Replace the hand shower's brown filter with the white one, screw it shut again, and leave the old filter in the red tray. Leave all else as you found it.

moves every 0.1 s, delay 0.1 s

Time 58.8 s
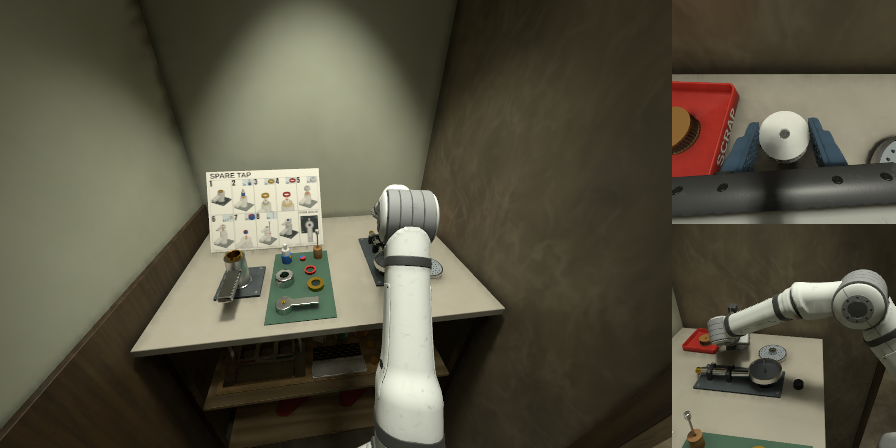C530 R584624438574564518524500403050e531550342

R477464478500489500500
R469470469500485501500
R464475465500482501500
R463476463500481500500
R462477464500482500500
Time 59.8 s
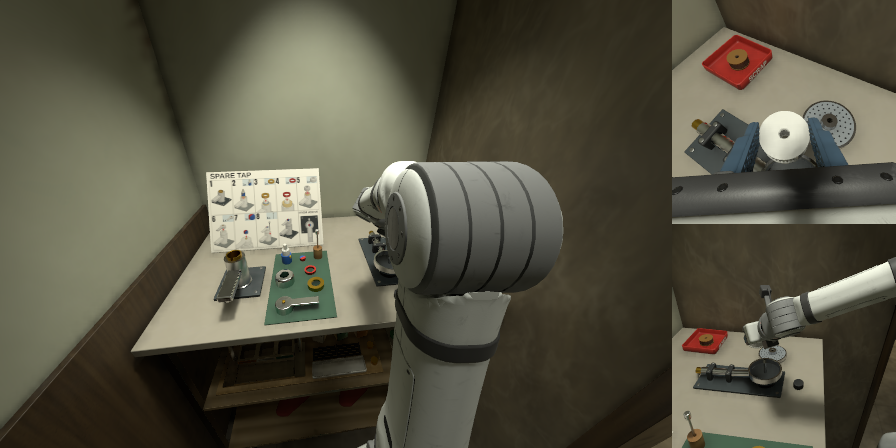C530 R552596407554564555571500430050e523524288

R484516486499492501500
R495516495
R500511500500500500500
hold
hold
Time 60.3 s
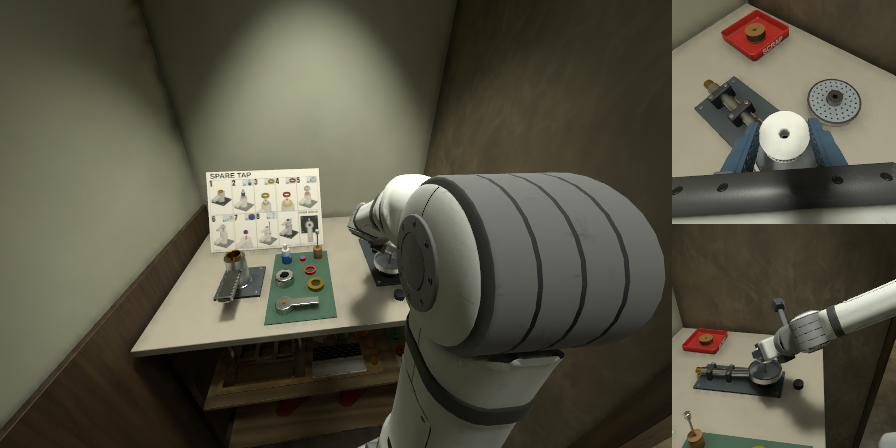C530 R544602400546565561579500439050e523524280

hold
hold
R500502501
R500504501
R500505501
R500505500
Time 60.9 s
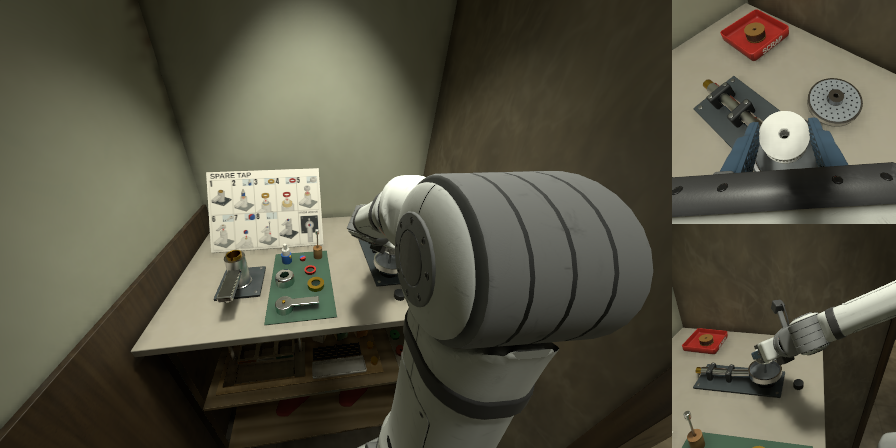C530 R544603400547564561579500439050e523524281

R501505499
R501505500
R500506500
R500507500
R500508501
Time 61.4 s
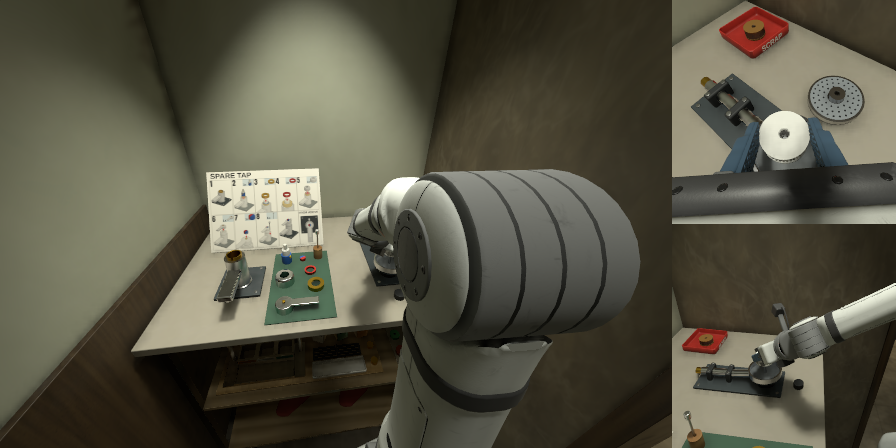C530 R544605400547564561579500439050e523524282

R501509501
R501509501
R500508501
R500508501
R501509501
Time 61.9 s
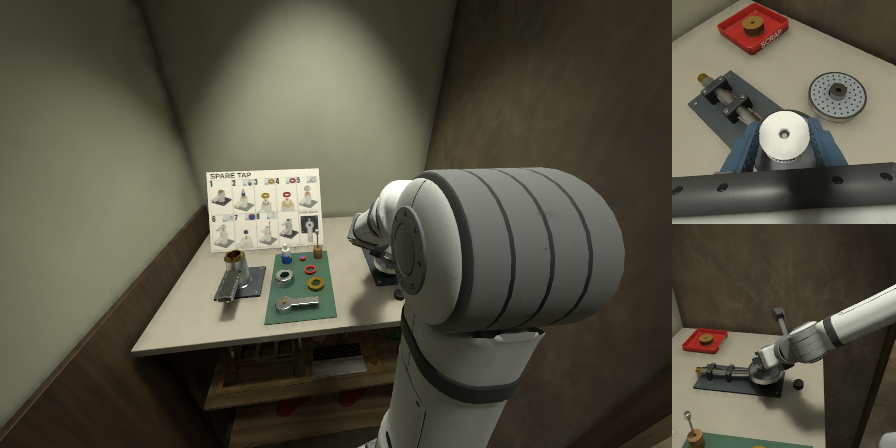C530 R544608400547564561579500439050e523524284

R501509501
R501509501
R500508501
R500508501
R501508501
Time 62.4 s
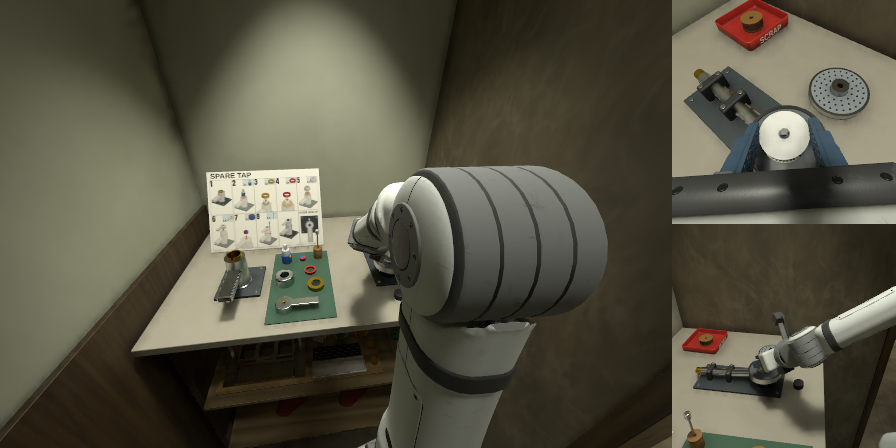C530 R544611400547564561579500439050e522524285

R501509501
R501509501
R501509501
R501509501
R501508501
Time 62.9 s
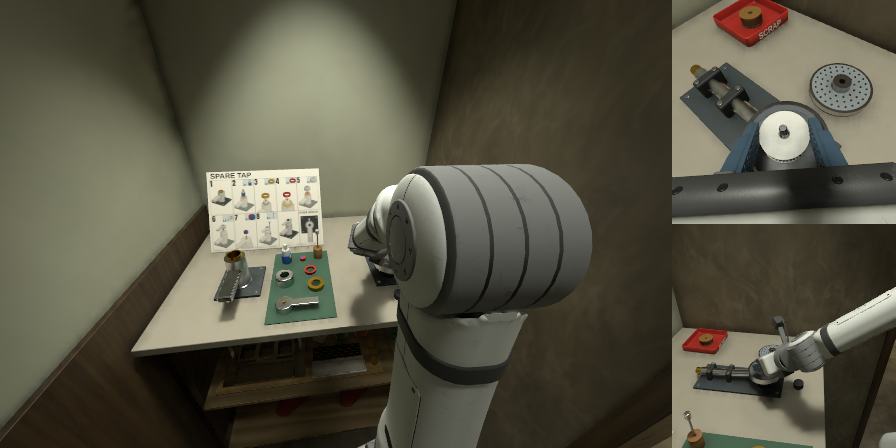C530 R544614400547564561579500439050e522524287

R501508500
R501508500
R501507501
hold
hold
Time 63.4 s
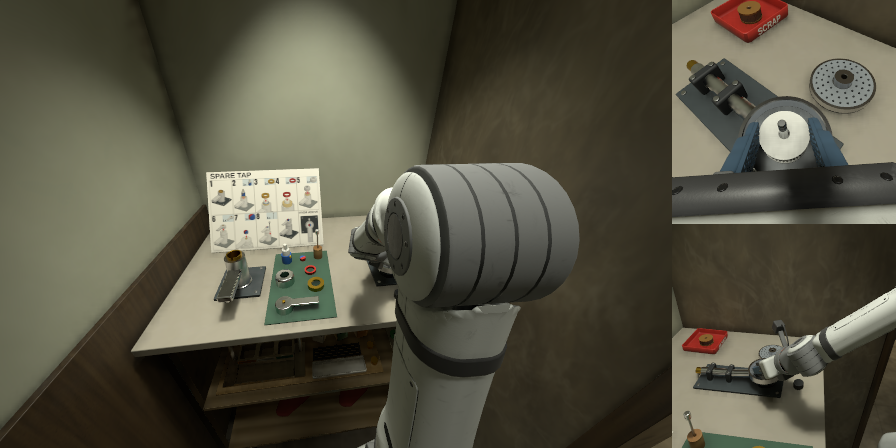C530 R544616400546564561579500439050e522524289

R501501501500500500512
R501500501
R501499501
hold
hold
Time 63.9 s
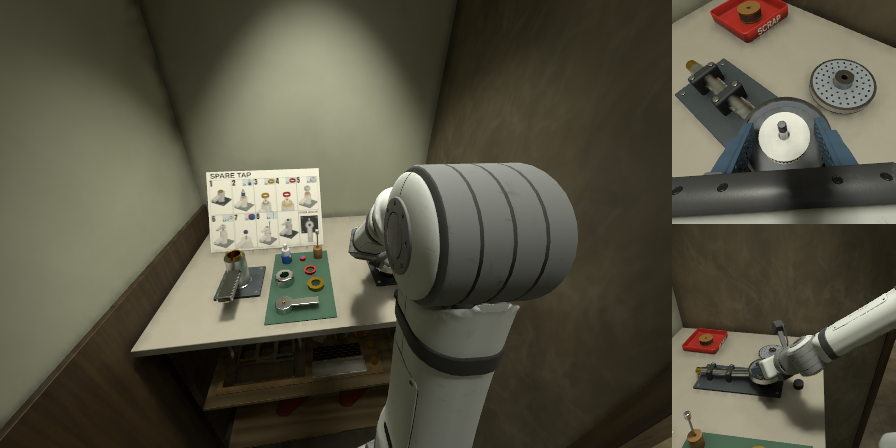C530 R544616400547564561579500439062e522525289

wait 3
R499494500
R500487500500500500486
R505476500503497500500
R511471502506493500500
R519480502505488499500
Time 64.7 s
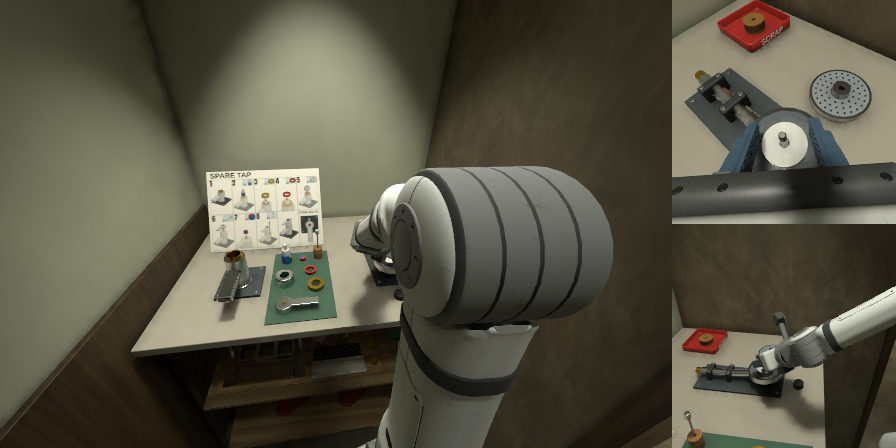C530 R546609400545563564581502441048e523524285

R526495503502484498500
R530505503499481498500
R530509502498481499500
R529510502498481499500
R528510502497481499500
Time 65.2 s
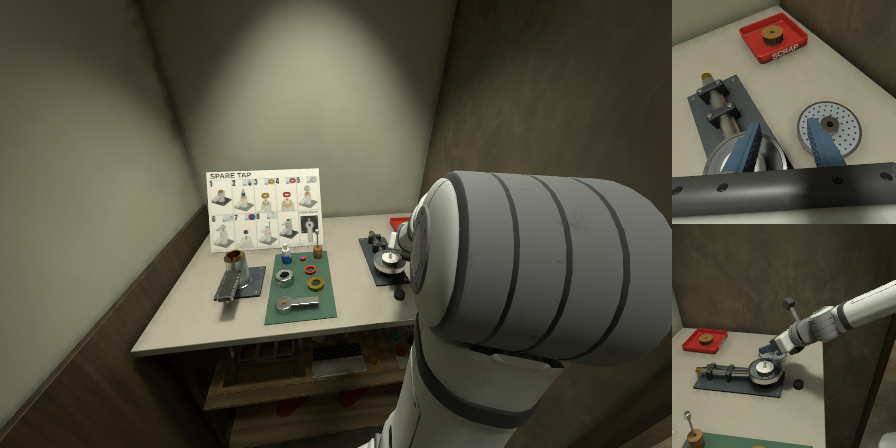C530 R559608401525561575595500469048e524524280

R528509501497482500500
R526510501497482500500
R523509501497483500500
R520507501497485501500
R515505500498489501500
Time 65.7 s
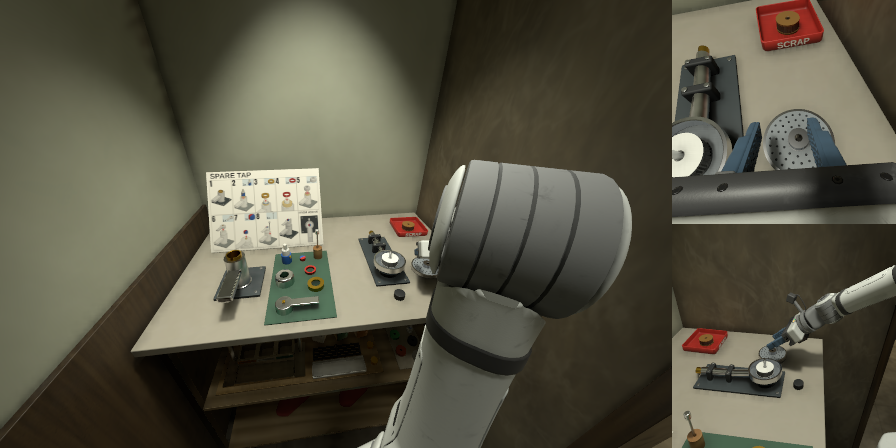C530 R573613402500565576600499501048e531525289

R509503500499493501500
R503501500500497500500
R501500500
hold
hold
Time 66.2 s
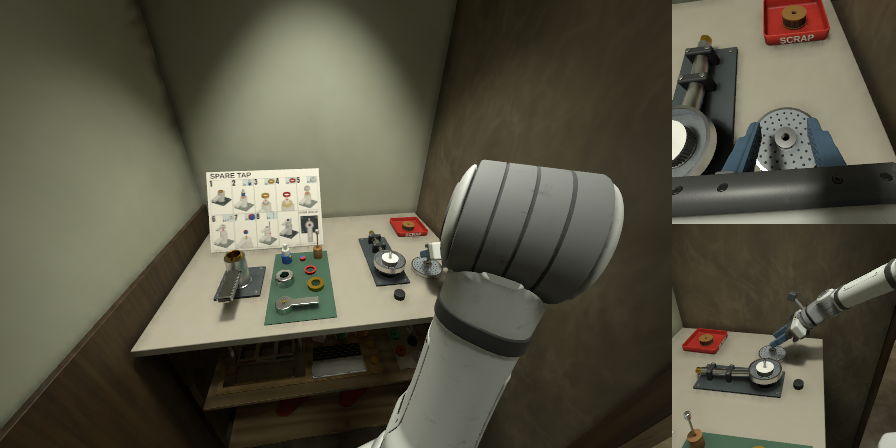C530 R576615401493566574600500509048e536526293

R499505502500500500497
R499511504500500500497
R500519506
R500523505
R500520503
R500513501
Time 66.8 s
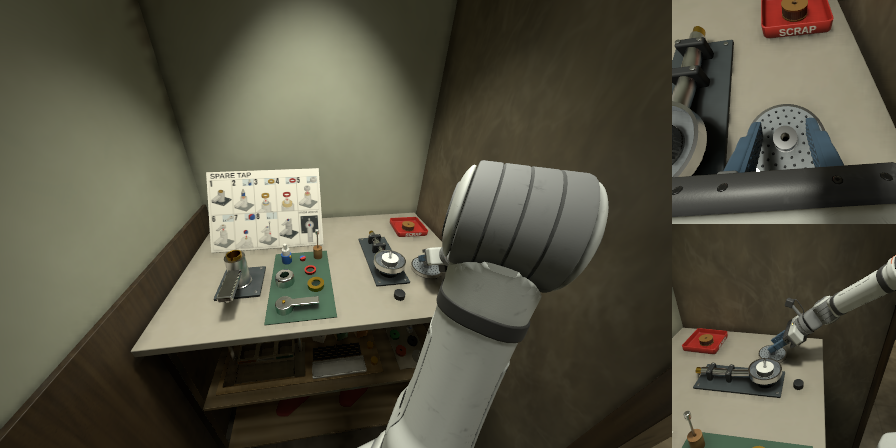C530 R576622403493566575600500509045e538527297

R500506500
hold
hold
R500499500500500500460
R500499500500500500460
R500500500500500500460
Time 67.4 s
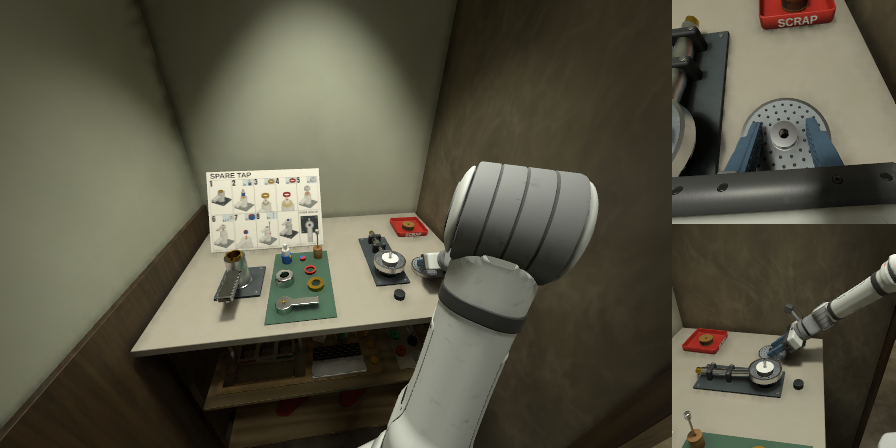C530 R576625404493566575600500509045e540528300

R500500500500500500460
R500500500500500500467
hold
hold
hold
R500494500
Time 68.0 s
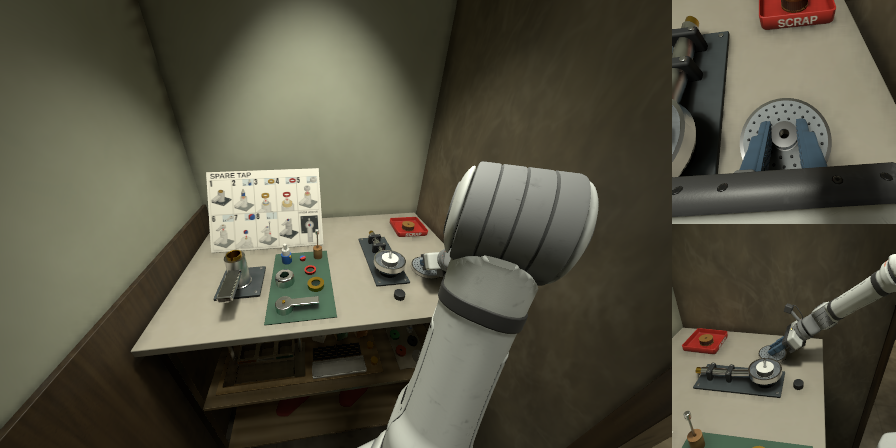C530 R576625404493566575600500509025e540528300

R500487500
R498474500503502498500
R494464500506505496500
R487460499507510495500
R481463499506514496500
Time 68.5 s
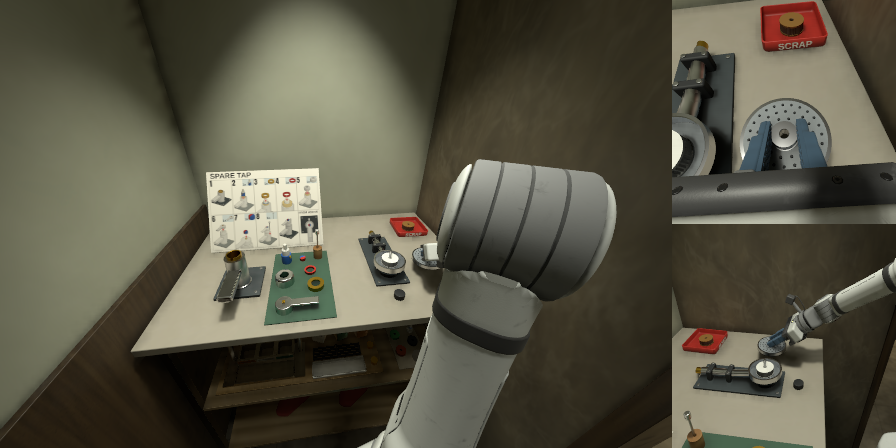C530 R574613404499562578600496504025e535526294

R477471498505516498500
R476479497504517500500
R476485497503516502500
R477488497502515502500
R476490496501515503500
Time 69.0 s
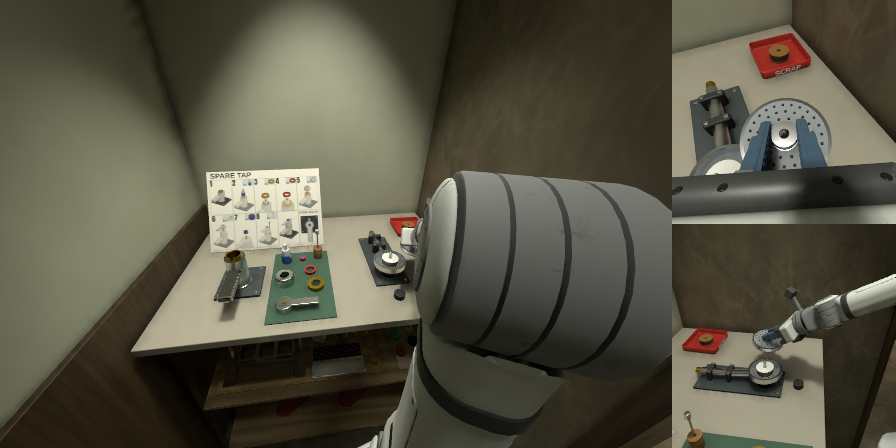C530 R563601403523556580597495475025e525524279

R474490496500516504500
R472490496499517505500
R472492496498517506500
R475500495496515505500
R480512495493512504500
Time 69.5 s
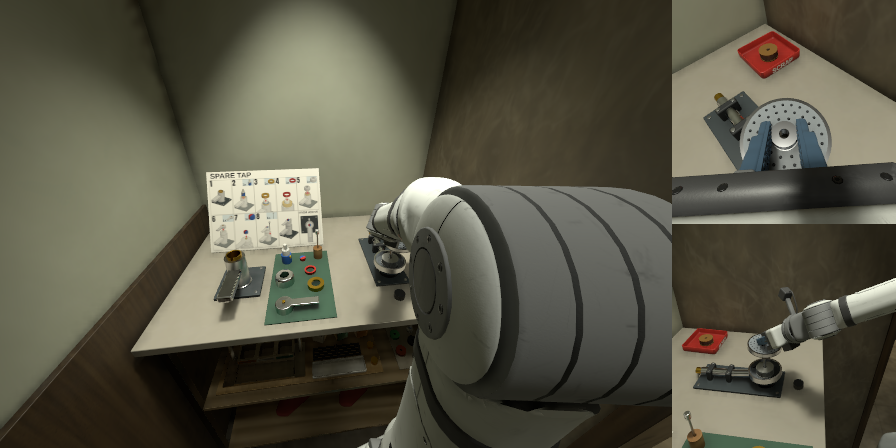C530 R549596401541560569585502448025e523524275

R487518497493508502500
R494518499495504501500
R499512499
hold
R500501500500500500500
